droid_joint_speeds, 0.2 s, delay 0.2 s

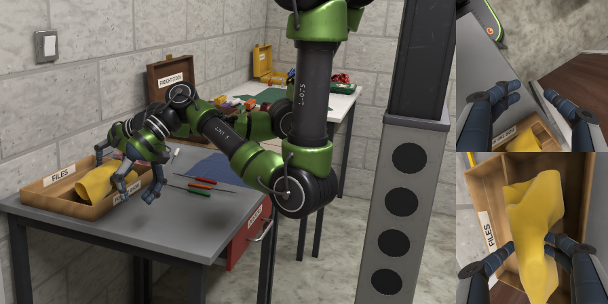R joints -28 14 81 -42 -40 -133, 658 2 870, 43 0 -90, -90 -1 -43, 41, tips 0 -34 145, 12 25 147, -12 24 147. L joints -20 -9 123 -50 -93 -117, 435 213 925, 12 17 -98, 56 80 21, 36, tips 0 27 146, 12 -26 147, -12 -26 147. Torso joints 663. Base. Camera -102 1063 1381, 34 -88 -33, -93 -37 5

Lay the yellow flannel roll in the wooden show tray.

[0.06, 0.19, -0.18, 0.43, -0.32, -0.34, 0.79, 0.000, 0.000, 0.000, 0.000, 0.000, 0.000, 0.000, 0.000, 0.000, 0.00, 0.00, 0.00, 0.00, 0.00, 0.00, 0.71, 0.000, 0.000, 0.000, 0.000, 0.000, 0.000, 0.000, 0.000, 0.000, 0.000, 0.000, 0.000, 0.00]
